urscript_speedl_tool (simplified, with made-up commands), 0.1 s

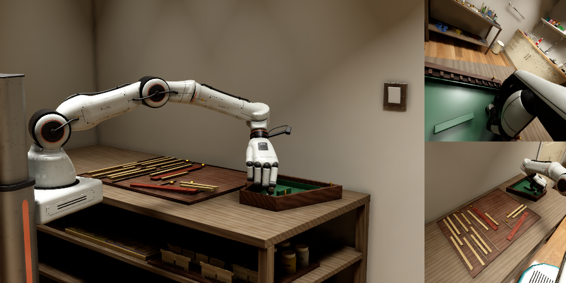R 193 556 2056, 0 100 0, 7 0 -100, 5, tips 25 47 155, 26 86 157, 9 62 106, -14 57 93, -30 56 84. Base. Camera 1414, 0 18 98, 100 0 0

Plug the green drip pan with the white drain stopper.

speedl(in_tool([0.000, 0.000, 0.000, 0.00, 0.00, 0.00]), a=5)
rq_move(254)
set_thumb([0.000, 0.012, 0.000])
set_index([-0.002, -0.031, 0.001])
set_middle([0.000, 0.000, 0.000])
set_ring([0.000, 0.000, 0.000])
set_little([0.000, 0.000, 0.000])
set_base([0.000, 0.000, 0.00])
